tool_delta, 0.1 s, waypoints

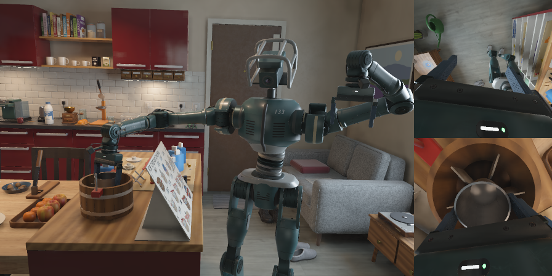R -403 436 1197, -7 99 -12, -89 -1 46, 106. L 501 139 1033, 0 100 0, -92 0 39, 110. Base. Camera 564, 1 20 98, 100 -3 0

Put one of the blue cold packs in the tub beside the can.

R504501465500501500500 L500500500 B500499500
